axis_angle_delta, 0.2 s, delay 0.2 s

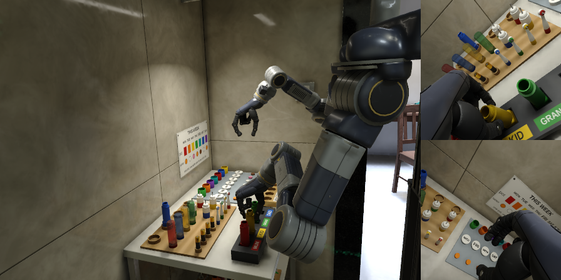R 444 -261 303, 0 0 -100, 100 -1 0, 39, tips 15 20 124, 24 73 125, 6 74 126, -10 41 66, -21 39 60. L 374 -4 90, 0 4 -100, -100 4 0, 12, tips 16 -28 124, 16 -63 125, 6 -45 62, -10 -43 56, -22 -42 51. Base. Camera 154 843 545, 36 -90 -23, -93 -36 -6

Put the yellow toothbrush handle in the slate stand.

right position: 0.0 0.0 0.0; thumb: 0.0 0.0 0.0; index: 0.0 -0.1 0.0; middle: 0.0 0.0 0.0; ring: 0.0 0.0 -0.1; little: 0.0 0.0 0.0
left position: 0.0 0.0 -0.2; rotation: -0.92 -0.36 0.16 0.1; gripper: 0.0; thumb: 0.1 -0.9 -0.2; index: 0.1 0.9 -0.2; middle: 0.0 0.0 0.0; ring: 0.0 0.0 0.0; little: 0.1 0.1 0.0
base: 0.0 0.0 0.0
